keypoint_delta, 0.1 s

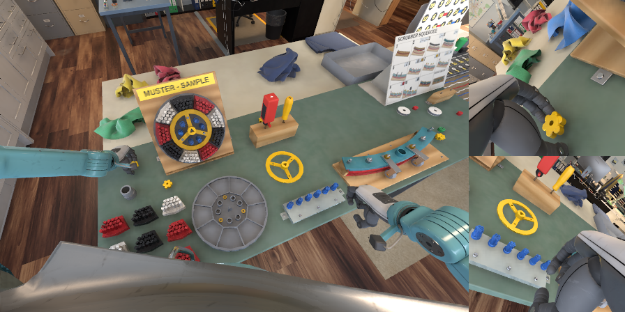R 324 522 182, 0 100 0, -4 0 100, 13, tips 17 27 106, 17 67 108, 7 44 74. L -396 634 401, -1 100 4, 23 4 -97, 41, tips 15 -19 124, 23 -75 125, 6 -74 125. Base. Camera 650, 0 82 58, 100 0 0

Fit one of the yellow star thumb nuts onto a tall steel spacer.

R500500500500500495500500504t500500500i500500500m500500499 L500500500495499521505500479t500488500i500511500m500512500 B500500500
